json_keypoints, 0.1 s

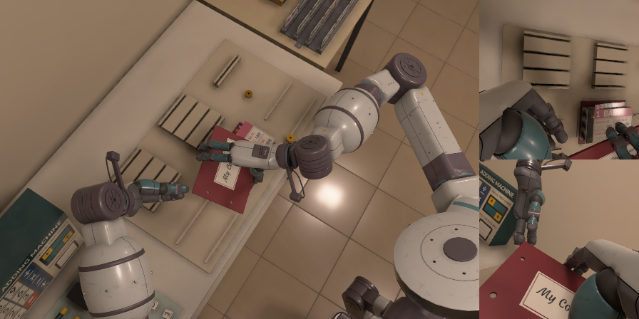R 691 42 176, 38 15 -91, 82 40 40, 119, tips 22 -25 145, 30 142 146, 6 140 148. L 736 188 217, -56 -76 -32, -46 -4 89, 16, tips 21 -40 153, 30 -76 155, 6 -76 155. Base. Camera 413 493 1386, 20 -37 -91, -76 -64 9
{"right": {"points": [645.7, 24.2, 285.5, 633.5, 14.9, 147.7, 748.1, 69.9, 203.9], "thumb": [22.0, -25.3, 144.6], "index": [30.1, 141.8, 146.4], "middle": [6.0, 140.5, 148.1]}, "left": {"points": [803.1, 278.9, 255.9, 727.5, 186.8, 232.9, 744.0, 188.3, 200.9], "thumb": [21.0, -39.6, 153.0], "index": [30.2, -75.9, 154.5], "middle": [5.6, -76.3, 154.6]}, "base": [0.0, 0.0, 0.000]}

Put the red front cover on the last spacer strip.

{"right": {"points": [662.7, 0.0, 268.9, 636.7, -10.5, 133.1, 759.7, 37.1, 176.9], "thumb": [21.5, -20.3, 146.2], "index": [29.7, 132.9, 149.9], "middle": [6.0, 137.8, 148.4]}, "left": {"points": [798.2, 287.0, 273.1, 726.0, 198.4, 232.4, 747.6, 201.6, 203.3], "thumb": [21.1, -38.8, 153.0], "index": [29.8, -76.0, 154.6], "middle": [5.6, -75.9, 154.6]}, "base": [0.1, -0.1, 0.000]}
